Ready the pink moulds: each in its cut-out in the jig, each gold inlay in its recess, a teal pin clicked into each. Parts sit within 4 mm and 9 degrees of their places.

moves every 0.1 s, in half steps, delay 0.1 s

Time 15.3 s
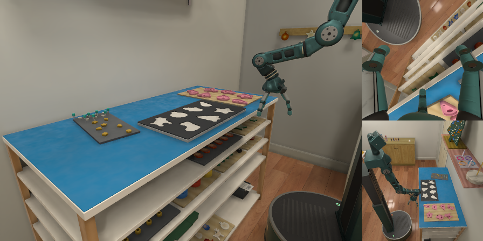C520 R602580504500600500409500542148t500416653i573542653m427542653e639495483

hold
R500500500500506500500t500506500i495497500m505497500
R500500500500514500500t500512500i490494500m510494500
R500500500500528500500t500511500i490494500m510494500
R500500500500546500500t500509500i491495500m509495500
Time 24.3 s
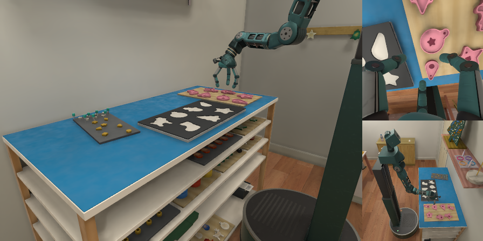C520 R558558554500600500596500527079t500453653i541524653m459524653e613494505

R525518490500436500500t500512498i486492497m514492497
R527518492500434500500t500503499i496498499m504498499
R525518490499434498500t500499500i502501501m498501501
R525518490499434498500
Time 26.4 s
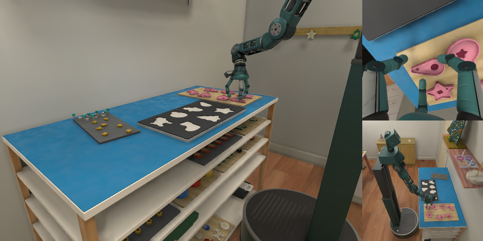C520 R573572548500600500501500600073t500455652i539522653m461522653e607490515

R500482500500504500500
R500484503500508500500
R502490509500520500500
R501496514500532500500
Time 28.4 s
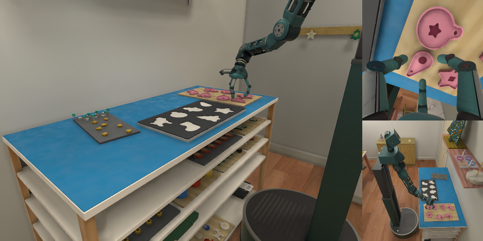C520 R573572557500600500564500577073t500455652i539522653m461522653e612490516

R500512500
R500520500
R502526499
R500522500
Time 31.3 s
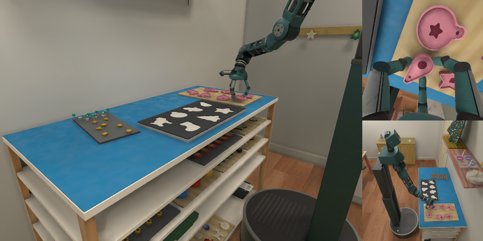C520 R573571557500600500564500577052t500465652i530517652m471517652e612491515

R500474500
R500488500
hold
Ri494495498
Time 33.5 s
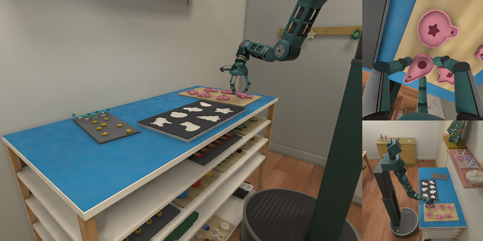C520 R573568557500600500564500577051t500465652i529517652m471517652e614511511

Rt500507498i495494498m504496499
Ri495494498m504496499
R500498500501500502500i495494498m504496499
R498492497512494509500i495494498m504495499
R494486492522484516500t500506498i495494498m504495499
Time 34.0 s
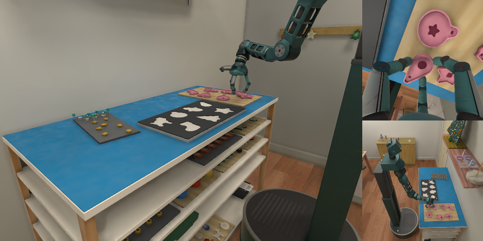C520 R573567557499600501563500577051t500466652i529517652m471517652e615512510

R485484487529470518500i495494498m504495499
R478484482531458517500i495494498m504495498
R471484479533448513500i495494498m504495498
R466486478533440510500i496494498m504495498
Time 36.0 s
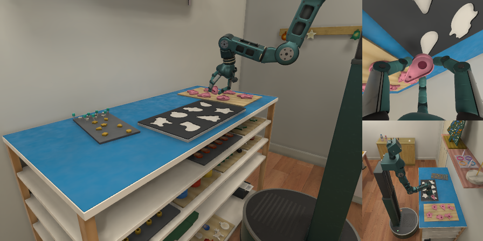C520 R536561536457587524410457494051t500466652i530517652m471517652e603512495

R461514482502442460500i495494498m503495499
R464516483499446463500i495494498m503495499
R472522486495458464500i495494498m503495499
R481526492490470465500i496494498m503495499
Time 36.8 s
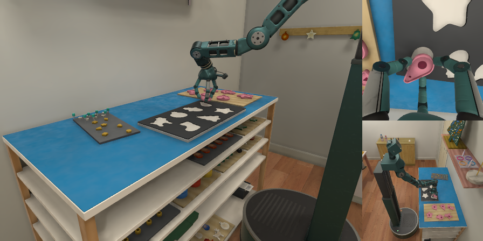C520 R526571531499600501415499447051t500466652i530517652m471517652e572495502

R504502499499500498500i496494498m503495499
R503500498i496494498m503495499
Ri496494498m503495499
Ri496494499m503495499
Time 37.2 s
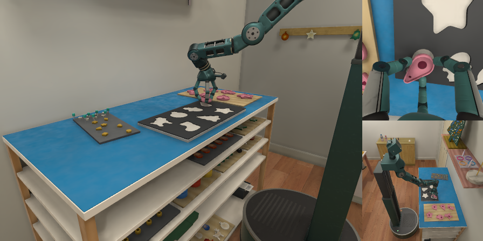C520 R527571531500600500415500447051t500466652i530517652m471517652e572494503

Ri496494499m503495499
Ri496494499m503495499
Ri496494498m503495498
Ri496494498m503495498
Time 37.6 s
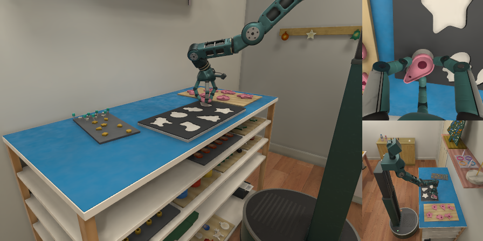C520 R527571531500600500415500447051t500466652i530517652m471517652e572494503

Ri496494498m503495499
R502504499i496494498m503495499
R502510499500498500500i496494498m503495499
R503512498i496494498m503495499
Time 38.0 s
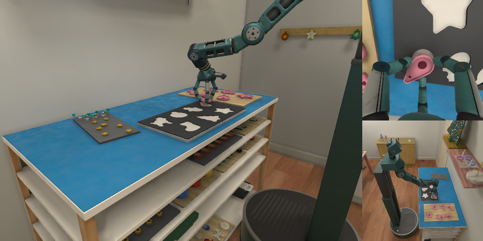C520 R527572531500600500415500447051t500466652i530517652m471517652e572494502

R502512499500498500500i496494499m503494499
R502512499i496494499m503494499
R500510500i496494499m503494499
R500510500i496494498m503495499
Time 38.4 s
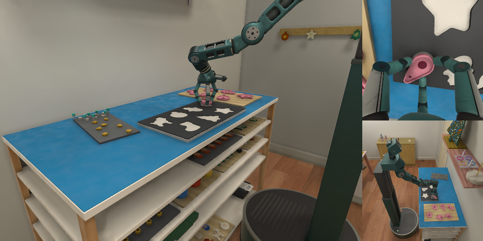C520 R527575531500600500416500446051t500466652i530517652m471517652e571494503

R498508501i496495499m502495499
Rt500502500i498498500m501498500
Rt500499500i501500500m499500500
hold
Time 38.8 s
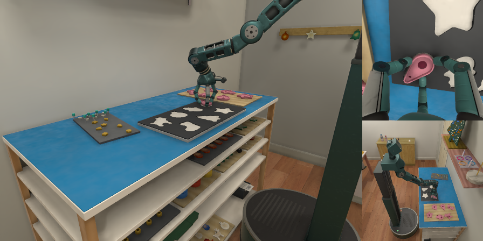C520 R527576531500600500416500446053t500465652i530517653m471517652e570493503

Rt500498500i502501500m498501500
Rt500498500i502501500m498501500
Ri502501500m498501500
Rm498501500
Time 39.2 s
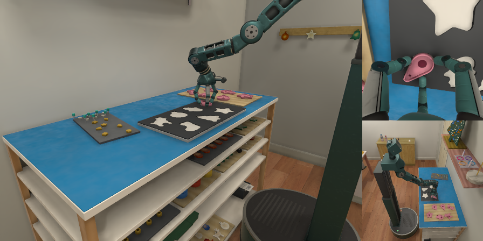C520 R527576531500600500416500446058t500462652i533519653m468518652e570493503

Ri501501500m498501500
Rt500499500
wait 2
R500490500t500496500i504502500m496502500
R501480502t500490500i509505500m491505500
R506468508500498500500t500485500i513507500m487507500
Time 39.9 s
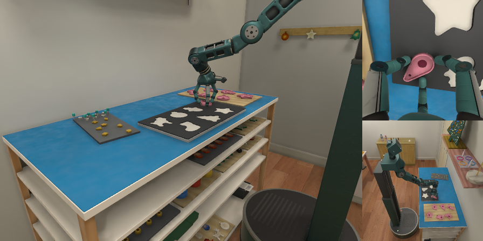C520 R527575531500600500416500446064t500460652i535520653m465520653e572494503

R513462520500494500500t500487500i512507500m488507500
R529472544500490500500
R541486567500484500500
R554496590500478500500
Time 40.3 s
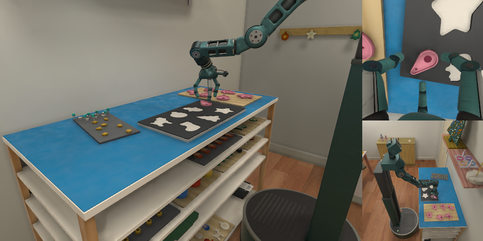C520 R532568537500600500419500441093t500445652i547527653m453527653e579499505

R562498604500476500500
R567500610502474499500
R567500610502474499500
R569500609503474500500
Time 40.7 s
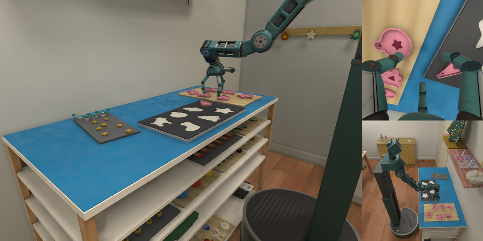C520 R545568560500600499431500427094t500445652i548528653m452528653e588503512

R566500608501474502500
R566500608500472500500
R566500608502474499500
R564500602503476500500
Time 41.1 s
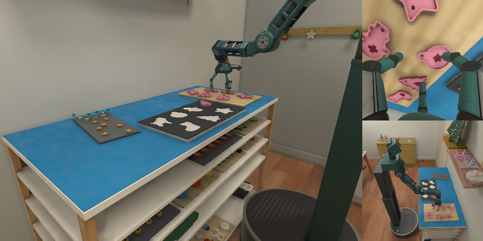C520 R560568583500600499447499415094t500445652i548528653m452528653e595502522

R558502594503476500500
R545506574501482502500
R529512551500488500500
R515518526502494499500
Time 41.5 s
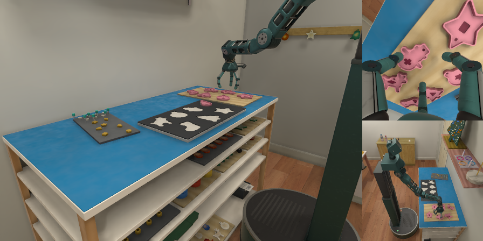C520 R572569603500600499461499408094t500445652i548528653m452528653e599497532

R505518509
R500512500
R499504498501500502500
R500500500
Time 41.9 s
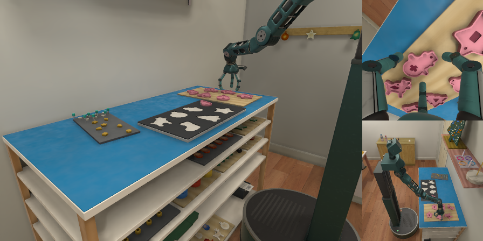C520 R573572604500600500462500407094t500445652i548528653m452528653e598496533

hold
R500498500
Re500508497
Re502520496
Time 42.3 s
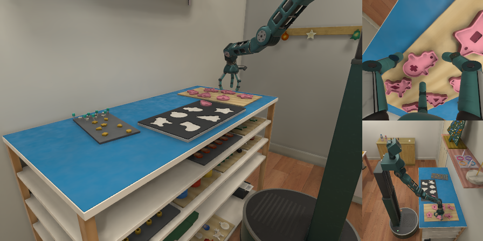C520 R573572604500600500462500407094t500445652i548528653m452528653e599497533

Re504530495
Re504534495
R500500500e502528496
Re500516500
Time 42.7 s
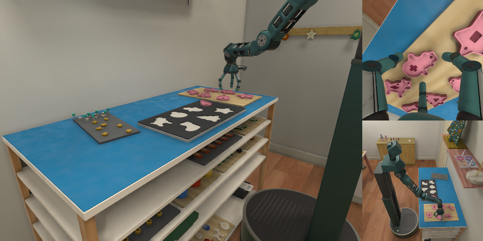C520 R573572604500600500462500407094t500445652i548528653m452528653e599503531

hold
R500500500
hold
hold
R500504500
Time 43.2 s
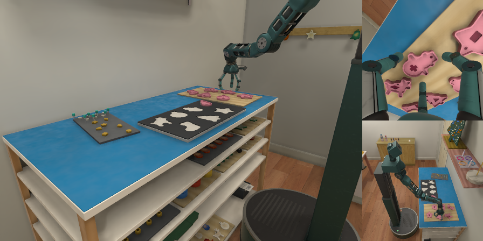C520 R573572604500600500462500407094t500445652i548528653m452528653e599504531

R500512500
R500520500500498500500
R500524500
R500520500
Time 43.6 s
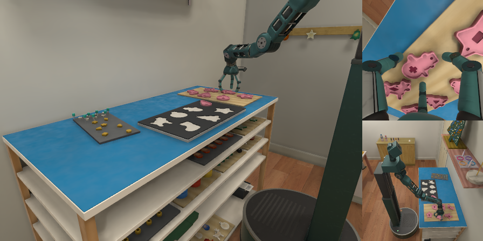C520 R573575604500600500463500407094t500445652i548528653m452528653e599503532

R500514500
hold
hold
hold
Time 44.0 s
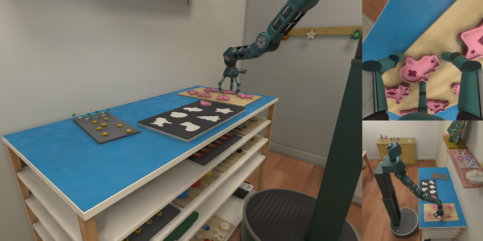C520 R573578604500600500463500407094t500445652i548528653m452528653e599503533

Rt500505500i496498500m504498500
hold
Rt500505500i496498500m504498500
Rt500505500i496498500m504498500
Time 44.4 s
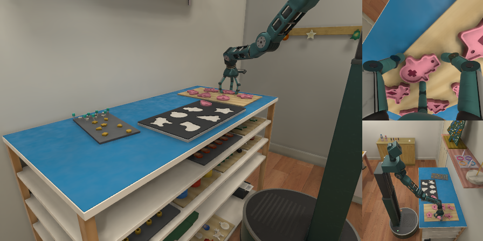C520 R573578604500600500463500407086t500449652i545526653m455526653e599503532

Rt500505500i496498500m504498500
Rt500505500i496498500m504498500
Rt500505500i496497500m504497500
Rt500499500i496497500m500500499
Rt500502500i497498500m503498500
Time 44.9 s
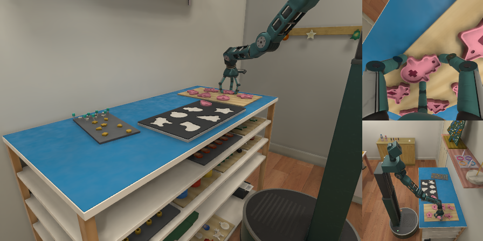C520 R573578604500600500463500407078t500454653i540523653m458524652e599503532

Rt500506499i493496499m508495499
Rt500508499m509495499
Ri493496499
hold
Rt500506499i493496499
hold
R500496500
R500486500
R499474498500502500500
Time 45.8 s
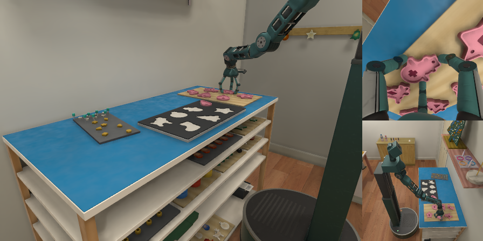C520 R573576604500600500463500407076t500455652i540523653m459524652e599503532

R495460496500504500500
R486458488500512500500
R473468475500526500500
R457484460499540498500
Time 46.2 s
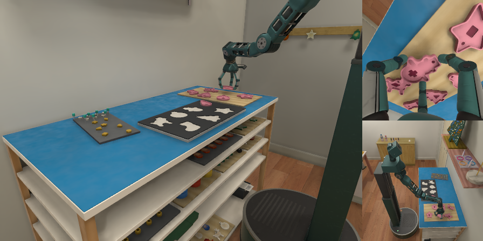C520 R570569601500600500454500411076t500455652i540523653m459524652e597504530

R441494447499554498500
R434498437500562500500
R433500433500566500500
R433498430500566500500
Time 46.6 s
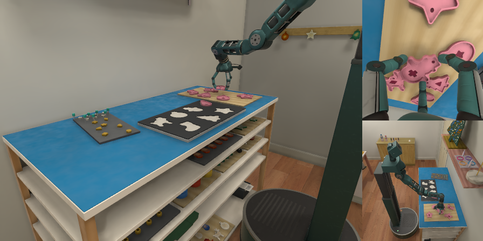C520 R554568586500600501416500445076t500455652i540523653m459524652e586498529

R435496429502566503500
R435496426502568506500
R438496424502568509500
R441496424502568509500
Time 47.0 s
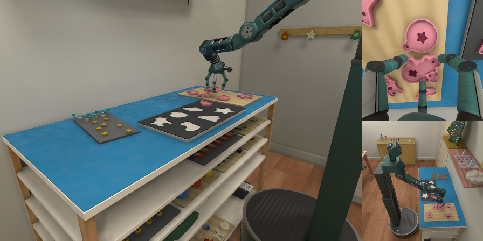C520 R542567572497600503401498486076t500455652i540523653m459524652e575491527

R443496423499568508500
R443496423496566508500
R444498422495566506500
R444500422495568506500
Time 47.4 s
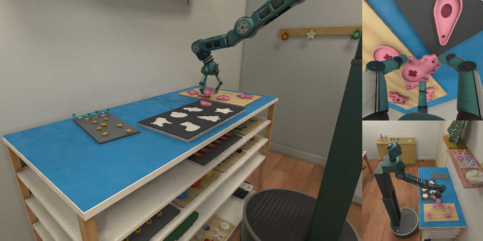C520 R530567555495600505407493535076t500455652i540523653m459524652e568486524

R448500419494568505500
R449500418492568506500
R451500417491568505500
R454502417491568502500
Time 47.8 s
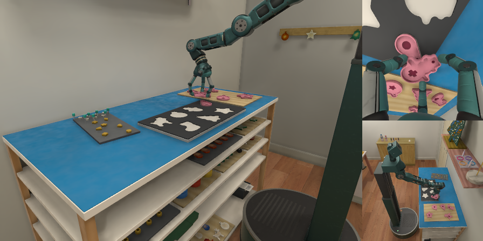C520 R519567537495600503436494576076t500455652i540523653m459524652e565486519

R454502417493568501500
R458506419493566498500
R461504424495562496500
R468506436496552498500
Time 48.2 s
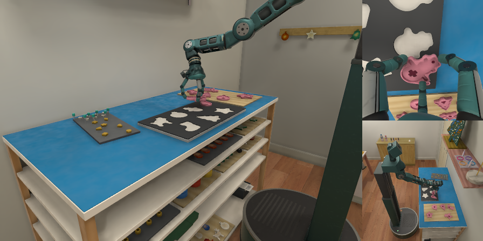C520 R510567520499600501479498598076t500455652i540523653m459524652e565490511

R476510453496540498500
R485514471498526497500
R493516488500512500500
R499514498
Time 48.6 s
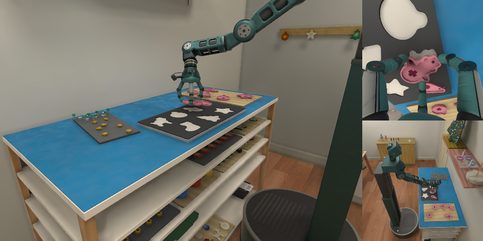C520 R506570512501600500499500600076t500455652i540523653m459524652e565491508

hold
hold
R500500500
hold
Re500506500
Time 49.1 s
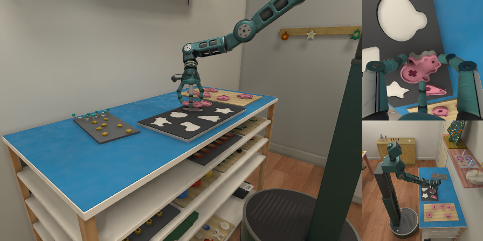C520 R506571512500600500499500600076t500455652i540523653m459524652e565491508

R498498501m507495499e504518499
R500498500m507495499e508530497
Rm507494499e509538498
R500500500m507494499e508536497
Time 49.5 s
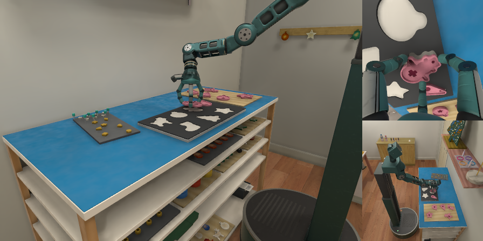C520 R506571512500600500499500600076t500455652i540523653m459524652e566497508

Rm507494499e504528499
Rm506495499
Rm506495499
Rm506495499
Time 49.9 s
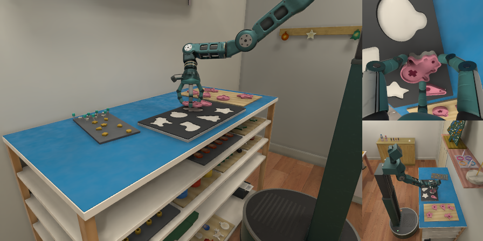C520 R506571512500600500499500600076t500455652i540523653m459523652e567501507

Rm506495499
Rm506495499
Rm506495499
Rm506495499
Rm506495499
Ri493495498m506494499
Rm506494499
Rm506494499
